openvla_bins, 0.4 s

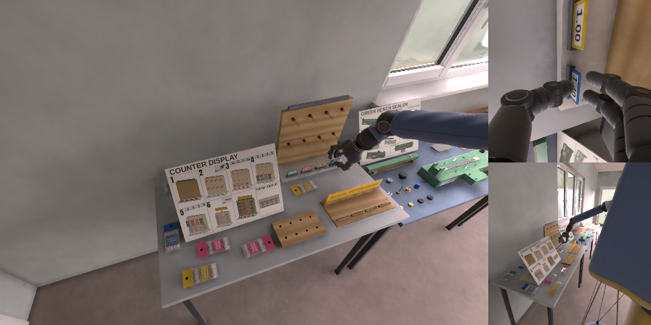R 459 -3 1086, -11 36 93, -28 -91 32, 15, tips 0 -6 173, 15 32 178, -15 31 179. Base. Camera 1597, -1 -71 -70

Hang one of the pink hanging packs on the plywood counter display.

128 121 114 128 127 124 26 128 128 128 128 128 128 128 128 128 128 128 128
